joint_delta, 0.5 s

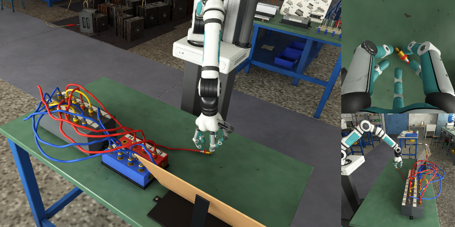R joints -32 45 91 12 43 92, 554 346 53, -5 13 -99, 36 -92 -14, 47, tips 0 -29 147, 27 -9 147, 19 28 147, -19 26 147, -27 -9 147. Torso joints 701. Base. Camera 1390 679 798, -70 -44 -57, -57 82 6

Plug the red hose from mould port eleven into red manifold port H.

R502502500482497496495t500500500i500500500m499496499r502497499l499500500 B500500500
